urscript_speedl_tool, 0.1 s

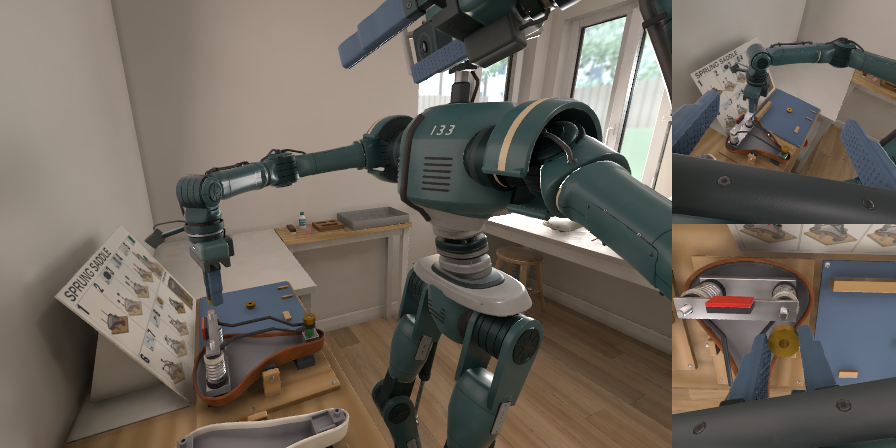R -249 305 565, 1 100 -1, -60 1 80, 26. L 59 -69 357, -67 32 67, 71 2 70, 110. Base. Camera 480, -1 28 96, 100 2 0

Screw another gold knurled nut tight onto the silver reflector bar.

speedl(in_tool([0.000, 0.000, 0.000, 0.00, 0.00, 0.00]), a=5) # right
rq_move(220) # right
speedl(in_tool([0.000, 0.000, 0.000, 0.00, 0.00, 0.00]), a=5) # left
rq_move(0) # left
set_base([0.000, 0.000, 0.00])
